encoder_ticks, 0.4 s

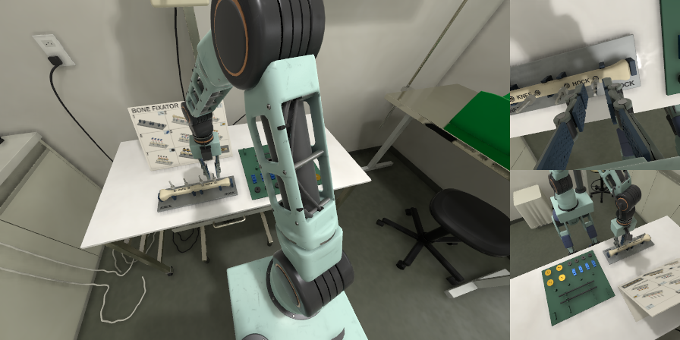R joints -13 25 9 108 -3 46 24, 462 171 880, 0 3 -100, 0 -100 -3, 26. Torso joints 289. Base. Camera -5 115 1421, 62 -16 -76, -26 -97 0
1897,2337,2150,3279,2012,2572,2316,26,289,0,0,2048

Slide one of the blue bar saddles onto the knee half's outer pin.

1954,2288,2141,3288,2022,2615,2244,31,289,0,0,2048
